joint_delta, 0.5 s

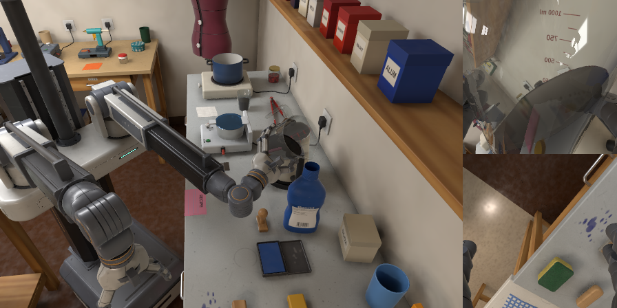R joints 5 105 240 0 -105 -90, 686 -227 203, 0 0 -100, 9 100 0, 126, tips 0 -75 146, 12 74 147, -12 74 147. L joints -7 87 251 84 103 -40, 694 328 271, -9 99 12, 74 15 -66, 101, tips 0 56 146, 12 -62 148, -12 -61 147. Torso joints 646. Camera 1040 -342 826, -50 60 -62, 78 63 -1

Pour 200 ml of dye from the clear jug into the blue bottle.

L499501500500501499486t500465498i500529502m500532501
